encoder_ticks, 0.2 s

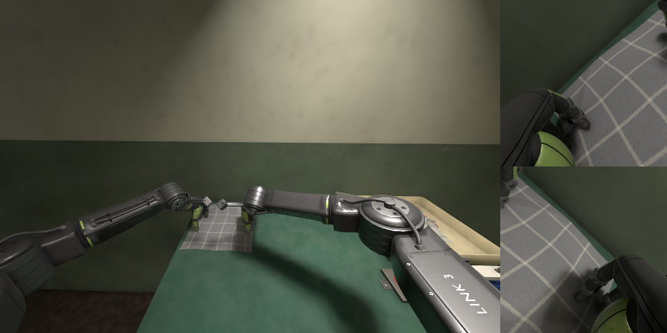R joints 92 8 -104 72 -118 57 -112, 611 38 815, 1 3 -100, 99 16 2, 59, tips 15 6 124, 21 67 126, 4 93 125, -12 66 121, -28 90 109. L joints 78 44 -82 85 60 -57 39, 619 220 815, 1 -3 -100, -99 14 -1, 68, tips 14 -4 124, 21 -77 126, 4 -96 125, -13 -63 121, -28 -90 109. Torso joints 305. Base. Camera 114 5 1306, 90 3 -44, 4 -100 0
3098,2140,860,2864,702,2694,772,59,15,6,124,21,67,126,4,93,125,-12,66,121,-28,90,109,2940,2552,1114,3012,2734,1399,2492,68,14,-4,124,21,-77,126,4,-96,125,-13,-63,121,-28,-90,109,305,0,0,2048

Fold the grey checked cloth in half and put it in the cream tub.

3094,2138,858,2860,706,2692,768,4,18,51,114,20,44,117,4,79,124,-12,73,121,-28,88,110,2935,2551,1112,3009,2734,1400,2490,41,16,-29,122,21,-64,123,4,-89,125,-13,-80,121,-28,-89,109,305,0,0,2048
